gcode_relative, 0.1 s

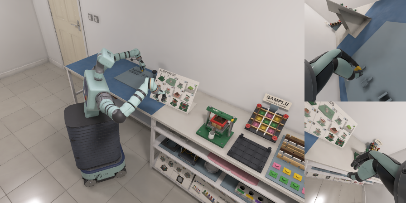R 459 -400 312, -1 0 -100, 100 8 -1, 17, tips 13 24 105, 20 54 105, 5 54 105. L 609 436 89, 0 0 -100, -52 85 0, 5, tips 13 -26 104, 13 -50 105, 6 -37 53. Base. Camera -60 -1514 1240, 30 74 -61, 93 -36 3

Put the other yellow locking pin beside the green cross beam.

T1 G91 G1 X0.0 Y0.0 Z0.0 A0.0 B0.0 C0.0 S17.8
T2 G91 G1 X0.6 Y-9.4 Z21.3 A-0.1 B0.3 C1.3 S0.0
